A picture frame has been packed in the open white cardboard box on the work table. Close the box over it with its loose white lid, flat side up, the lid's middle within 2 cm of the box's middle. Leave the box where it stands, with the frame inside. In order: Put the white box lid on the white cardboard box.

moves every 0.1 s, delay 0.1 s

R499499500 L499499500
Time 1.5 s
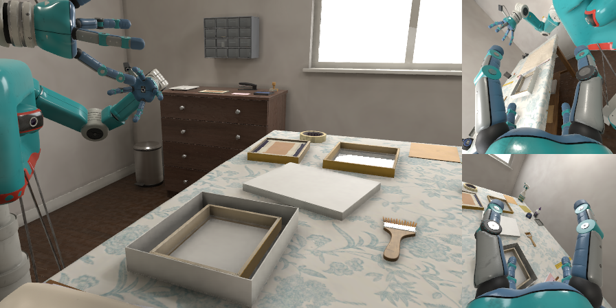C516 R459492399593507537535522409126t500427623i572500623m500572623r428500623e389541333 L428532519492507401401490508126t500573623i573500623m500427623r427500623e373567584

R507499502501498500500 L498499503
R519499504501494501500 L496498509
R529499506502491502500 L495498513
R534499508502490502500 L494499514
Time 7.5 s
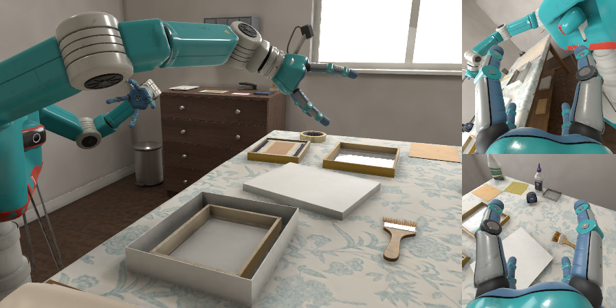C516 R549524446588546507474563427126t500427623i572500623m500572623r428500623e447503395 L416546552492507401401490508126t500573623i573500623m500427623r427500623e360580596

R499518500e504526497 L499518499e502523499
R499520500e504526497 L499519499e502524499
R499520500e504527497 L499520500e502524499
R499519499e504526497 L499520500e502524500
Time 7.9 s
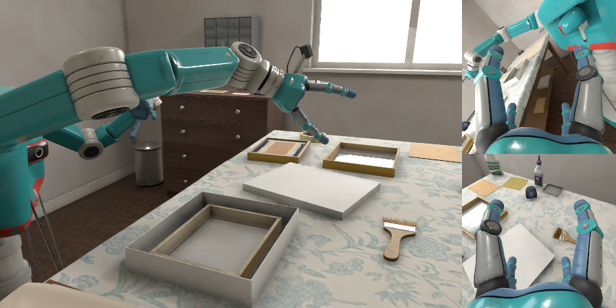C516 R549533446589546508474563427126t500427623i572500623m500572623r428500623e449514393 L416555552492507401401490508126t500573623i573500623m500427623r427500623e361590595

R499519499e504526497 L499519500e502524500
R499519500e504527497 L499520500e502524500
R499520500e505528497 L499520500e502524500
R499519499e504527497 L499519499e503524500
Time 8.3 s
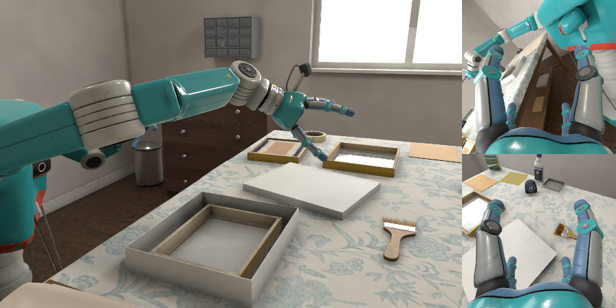C516 R549542446588546507474563427126t500427623i572500623m500572623r428500623e451526392 L416564552492507401401490508126t500573623i573500623m500427623r427500623e361601596

R499517499e504527497 L499518499e503524500
R498516500e505528497 L499517499e504524499
R499513500e505526498 L499514500e505522500
R499507499e504521498 L499508500e505517500
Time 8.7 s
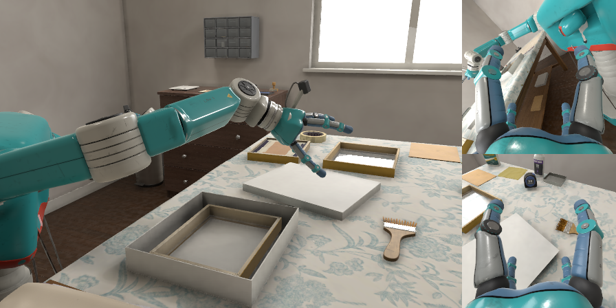C516 R549550446589546507474563427126t500427623i572500623m500572623r428500623e453537390 L416572552492507401401490508126t500573623i573500623m500427623r427500623e363611595

R498500499e502512499 Le503509500
hold
hold
L499500500
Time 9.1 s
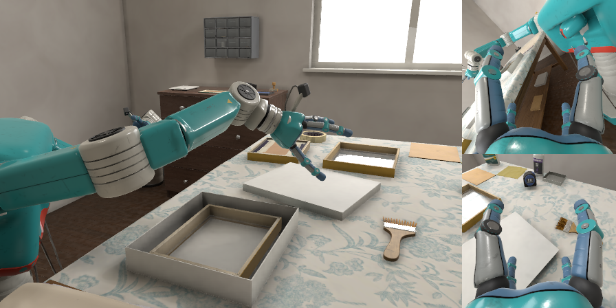C516 R549550446589546507474563427126t500427623i572500623m500572623r428500623e453540390 L416572552492507401401491508126t500573623i573500623m500427623r427500623e364613596

hold
hold
Rt500494497i506500497m500506497r494500497
Rt500483491i517500491m500517491r483500491
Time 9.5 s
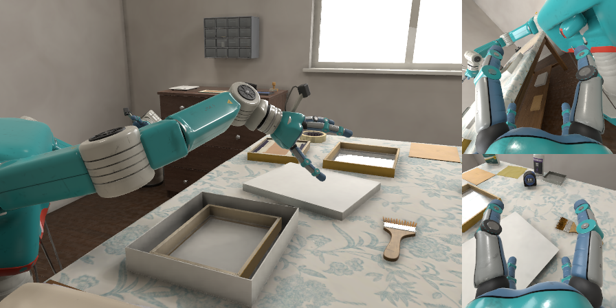C516 R549550446589546507474563427126t500426623i573500623m500573623r427500623e453540390 L416573552492507401401490508126t500573623i573500623m500427623r427500623e364613596

Rt500474482i527500482m500527482r473500482
Rt500475479i527500478m500526478r473500478
Rt500484484m500518483
Rt500493492
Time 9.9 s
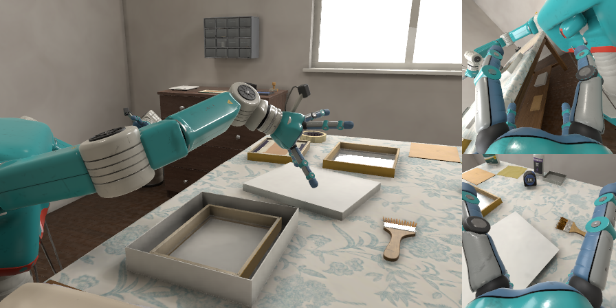C516 R549550446589546507474563427126t500400604i602500603m500600604r398500603e453540390 L416573552492507401401490508126t500573623i573500623m500427623r427500623e364613596

Rt500496496
hold
hold
Rt500498497
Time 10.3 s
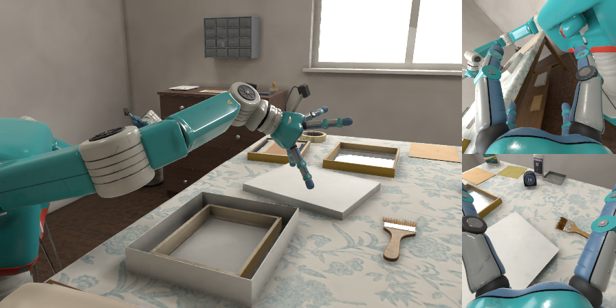C516 R549550446589546508474563427126t500396601i604500600m500604600r396500600e453540390 L416573552492507401401490508126t500573623i573500623m500427623r427500623e364613596

R500498500499499499500
R503498499495498499500
R505498499491496498500t500499499e500495504
R506498500489495498500e496482506
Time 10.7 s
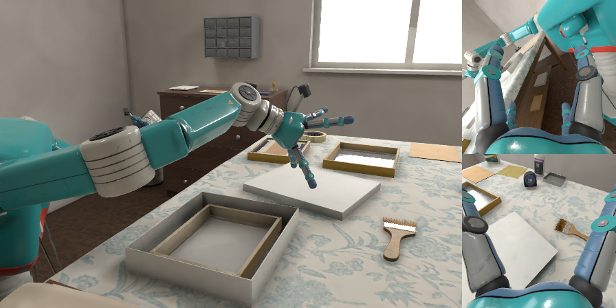C516 R550550446589545507477558422126t500396600i604500600m500604600r396500600e453539391 L416573552492507401401490508126t500573623i573500623m500427623r427500623e364613596

R506498499488495498500e492469510
R508497498488495497500e490464515
R510498497488495496500e489465520
R512497495488496494500e492474522
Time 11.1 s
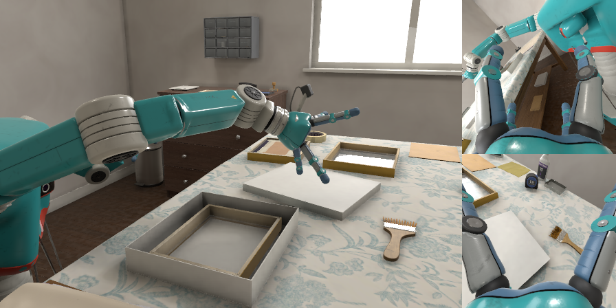C516 R554550446591542506486544411126t500396600i604500600m500604600r396500600e449525397 L416573552492507401401490508126t500573623i573500623m500427623r427500623e364613595

R516497494490497492500e499492517
R522499494493499489500
R526501494496501486500
R528501496499501483500
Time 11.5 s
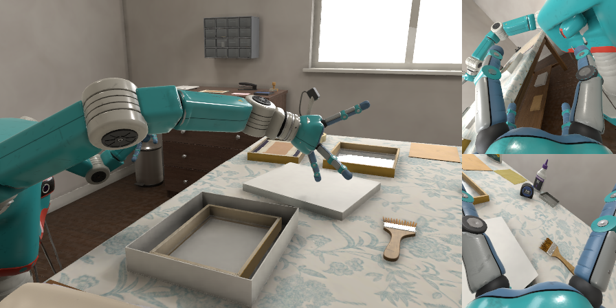C516 R564549443596527504494535407126t500396600i604500600m500604600r396500600e451526404 L416573552492507401401490508126t500573623i573500623m500427623r427500623e364613596

R529501497501502482500
R530502496501502482500
R528502496501502484500
R522504495501502487500
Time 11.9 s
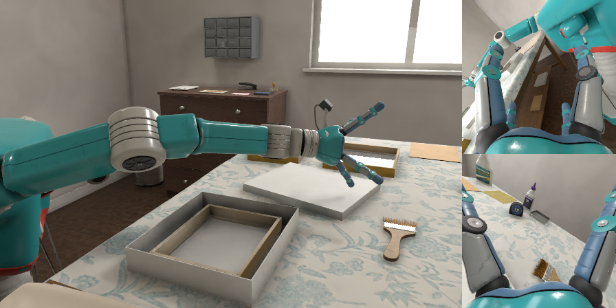C516 R577550442600503501500537407126t500396600i604500600m500604600r396500600e457542413 L416573552492507401401490508126t500573623i573500623m500427623r427500623e364613596

R516507496500501491500
R511510497500501495500
R506511497
R502510498500500500500
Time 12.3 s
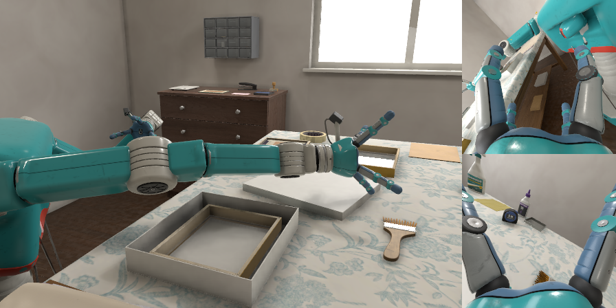C516 R582555441600495500502538407126t500396600i604500600m500604600r396500600e459555422 L416573552492507401401490508126t500573623i573500623m500427623r427500623e364613596

R498508500
R495505502
R492502502
R488500502500500501500
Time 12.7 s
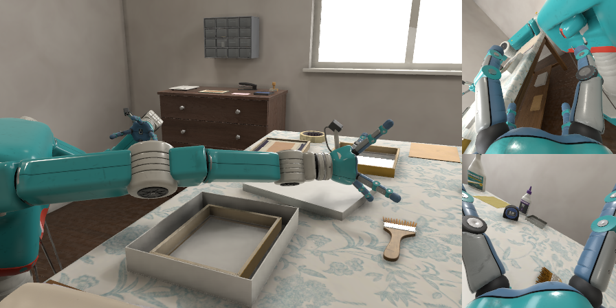C516 R581558441600495500502537407126t500396600i604500600m500604600r396500600e459553418 L416573552492507401401490508126t500573623i573500623m500427623r427500623e364613596

R483499503
R480499503500499502500
R478499502r498500497
R478498501500499502500
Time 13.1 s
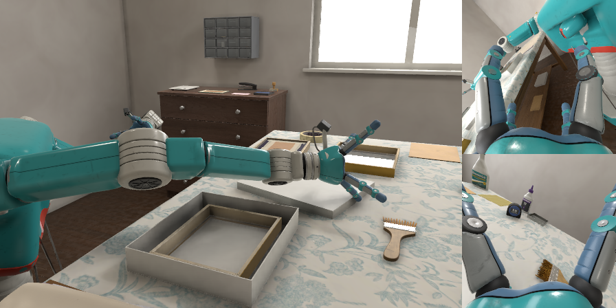C516 R573558442600497501502537407126t500396600i604500600m500604600r397500601e458544408 L416573552492507401401490508126t500573623i573500623m500427623r427500623e364613596

R478498502500499502500r497500496
R480498501500499502500r496500495
R484498501r495500494
R490499501500499501500r495500494
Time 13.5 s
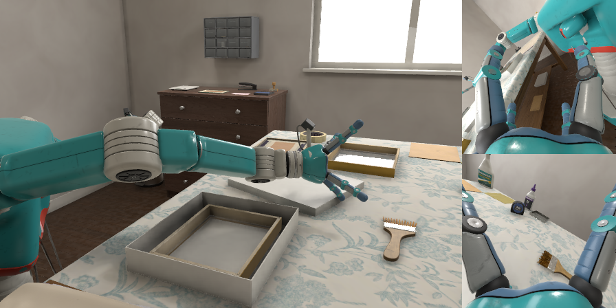C516 R565558443600499502502537407126t500396600i604500600m500604600r396500601e455539401 L416573552492507401401490508126t500573623i573500623m500427623r427500623e364613596

R495498501r496500494
hold
Rr497500495
Rr498500497
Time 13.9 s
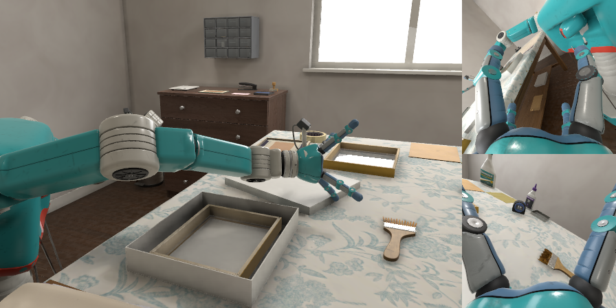C516 R564558443600500503503537407126t500396600i604500600m500604600r395500599e455538400 L416573552492507401401490508126t500573623i573500623m500427623r427500623e364613596

R501499502501500499500r499500498
R506499506501500497500r499500499
R513499511500499496500
R519499515500498497500
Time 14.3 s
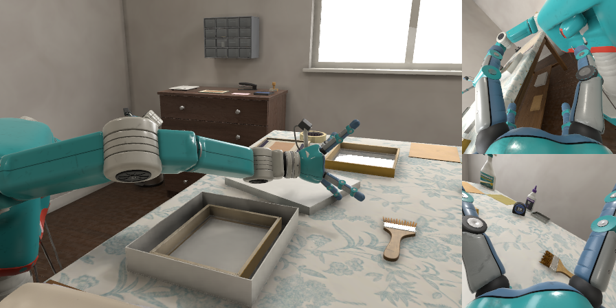C516 R567558446600496503504538408126t500395600i604500600m500604600r396500601e457541404 L416573552492507401401490508126t500573623i573500623m500427623r427500623e364613596

R521499516500498499500
R520498516500498500500
R517498516
R513499514500499500500
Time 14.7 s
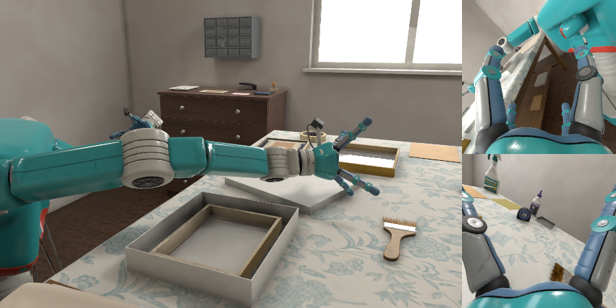C516 R576558453600496506507538408126t500395599i604500600m500604600r396500600e459550418 L416573552492507401401490508126t500573623i573500623m500427623r427500623e364613596

R509498513500498500500
R506498512
R502498513500498499500
R498498513
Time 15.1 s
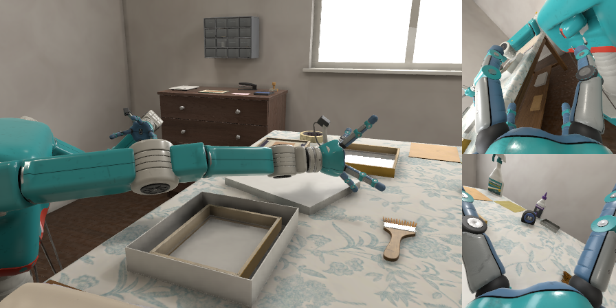C516 R579558459600496508509538408126t500395599i604500600m500604600r396500600e458557429 L416573552492507401401490508126t500573623i573500623m500427623r427500623e364613596

R494497512500498500500
R490497514
R487498513500498500500r498500497
R484499514500497500500
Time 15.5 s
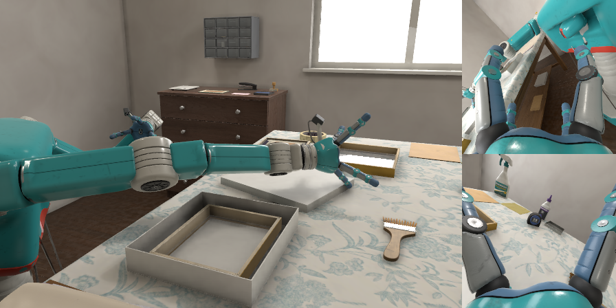C516 R576558464599496511512537408126t500395599i604500600m500604600r396500601e458553427 L416573552492507401401490508126t500573623i573500623m500427623r427500623e364613596

R483498515501496500500r497500496
R483497516501497500500
R483497516499497500500
R483498516497498501500r497500496
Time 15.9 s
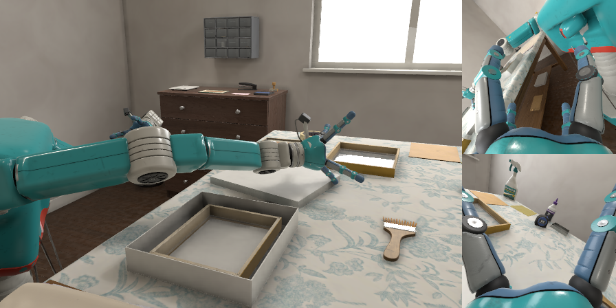C516 R569558471599496516516537409126t500395599i604500600m500604600r397500601e458547422 L416573552492507401401490508126t500573623i573500623m500427623r427500623e364613596

R483497514496499502500e497484500 Le500500499
R482497511496500502500r497500496
R480497506496501502500
R480498501496502502500
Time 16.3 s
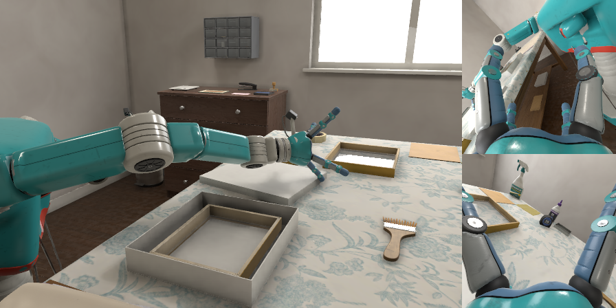C516 R561558476599499516516532407126t500395599i604500600m500604600r397500601e457540421 L416573552492507401401490508126t500573623i573500623m500427623r427500623e364613595

R479497497496502502500
R477497492496502502500
R476497488496502502500
R476497485496503502500r496500495
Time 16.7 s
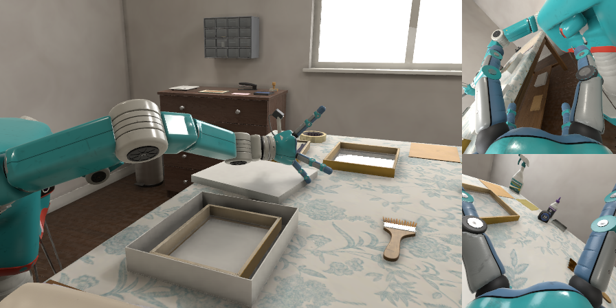C516 R552557473599502513512527404126t500395599i604500600m500604600r397500601e455533414 L416573552492507401401490508126t500573623i573500623m500427623r427500623e364613595

R477497484495503502500
R477498483496502502500r496500495
R477498483496502502500r497500496
R477497485496502502500
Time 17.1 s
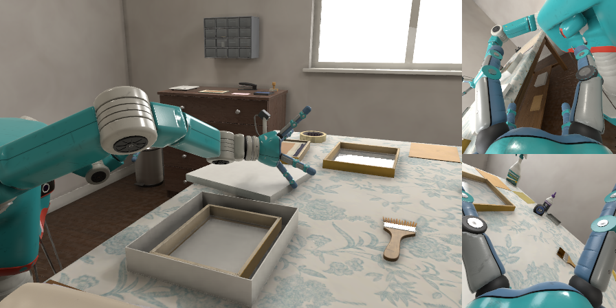C516 R542557466599506509508521402126t500395599i604500600m500604600r396500600e452527406 L416573552492507401401490508126t500573623i573500623m500427623r427500623e364613595

R477497487495502502500
R477498489496502502500
R477498492497501501500
R476498494498501501500e493490492
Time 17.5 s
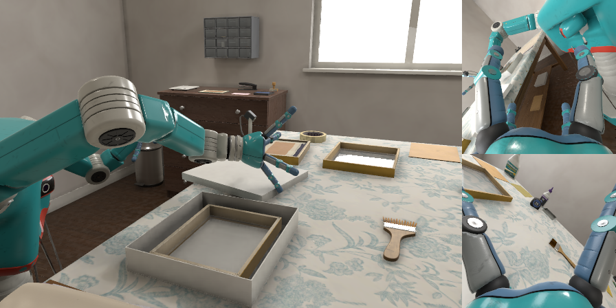C516 R532557461599508507505515401126t500395599i604500600m500604600r396500600e448523400 L416573552492507401401490508126t500573623i573500623m500427623r427500623e364613595

R476498495r498500497e493491493
R476498498e494493494
R476499501
R477497503r497500496
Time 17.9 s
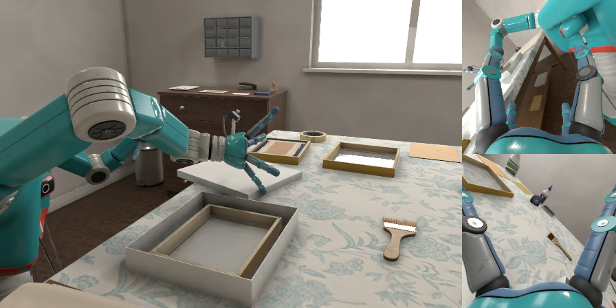C516 R522557460599509506505514401126t500395599i604500600m500604600r397500601e446519397 L416573552492507401401490508126t500573623i573500623m500427623r427500623e364613595

R477497505
R479498506r496500495
R482499506
R485499505
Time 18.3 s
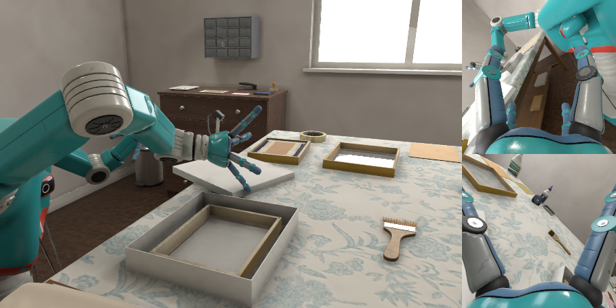C516 R513557462599509506505514401126t500395599i604500600m500604600r396500600e445517398 L416573552492507401401490508126t500573623i573500623m500427623r427500623e364613595

R490496503i501500499m500501499r498500497
R495490500
R498484500501500500500t500501501i499500501m500499501r501500501
R497479502502500501500t500504504i494500506m500494506r506500506
